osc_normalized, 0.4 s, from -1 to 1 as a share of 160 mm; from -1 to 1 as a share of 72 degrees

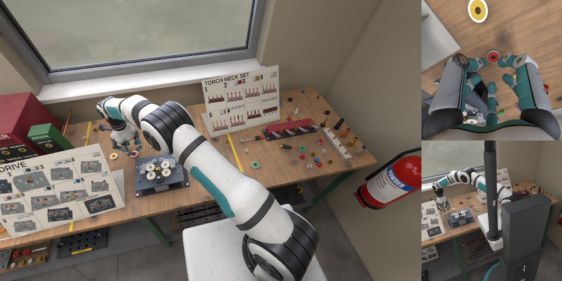R 632 414 929, -1 0 -100, 21 -98 0, 45, tips 0 -31 147, 30 -10 146, 18 25 146, -18 25 146, -29 -9 147. Base. Camera 17 173 1701, 59 -14 -80, -23 -97 0

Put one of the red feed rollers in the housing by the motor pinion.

[0.030, 0.026, -0.061, -0.001, -0.003, -0.005, 0.42, 0.000, 0.000, 0.000, 0.000, 0.000, 0.000, 0.000, 0.000, 0.000, 0.000, 0.000, 0.000, 0.000, 0.000, 0.000, 0.000, 0.000, 0.000]
